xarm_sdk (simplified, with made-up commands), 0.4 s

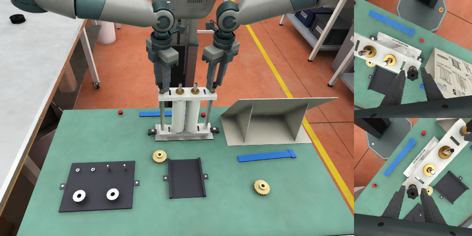R 446 -102 1052, 0 0 -100, 84 53 0, 40. L 445 98 1053, 0 -1 -100, -54 84 0, 40. Base. Camera 1111 -111 1602, -67 7 -74, 7 100 4
right.set_servo_cartesian([445.7, -102.0, 1052.2, -179.9, -0.1, 122.3])
right.set_gripper_position(267)
left.set_servo_cartesian([445.3, 97.6, 1053.2, -179.7, -0.2, -147.5])
left.set_gripper_position(265)
base.move(0.0, 0.0, 0.0)

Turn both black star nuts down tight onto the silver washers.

right.set_servo_cartesian([445.8, -102.2, 1052.4, -179.8, -0.3, 180.2])
left.set_servo_cartesian([445.0, 97.8, 1053.4, -179.6, 0.2, -167.6])
left.set_gripper_position(0)
